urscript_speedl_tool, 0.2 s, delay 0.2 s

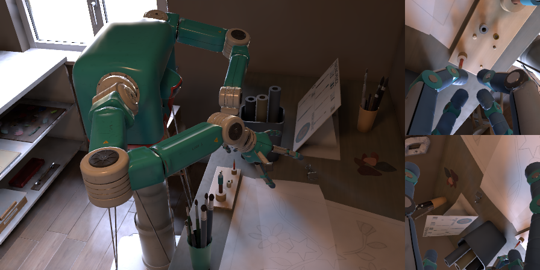R 170 660 796, 64 70 31, -74 46 49, 126, tips 0 -73 123, 72 0 123, 0 73 123, -72 0 123. L 73 863 1111, 1 100 1, -48 2 -88, 18, tips 0 16 123, 16 0 123, 0 -16 123, -16 0 123. Base. Camera 1031, -2 59 81, 100 4 0

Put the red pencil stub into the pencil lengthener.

speedl(in_tool([0.000, 0.000, 0.000, 0.00, 0.00, 0.00]), a=5) # right
rq_move(0) # right
set_thumb([0.000, 0.000, 0.000]) # right
set_index([0.000, 0.000, 0.000]) # right
set_middle([0.000, 0.000, 0.000]) # right
set_ring([0.000, 0.000, 0.000]) # right
speedl(in_tool([-0.001, -0.025, 0.107, 0.00, 0.00, 0.00]), a=5) # left
rq_move(218) # left
set_thumb([0.000, 0.000, 0.000]) # left
set_index([0.000, 0.000, 0.000]) # left
set_middle([0.000, 0.000, 0.000]) # left
set_ring([0.000, 0.000, 0.000]) # left
set_base([0.000, 0.000, 0.00])
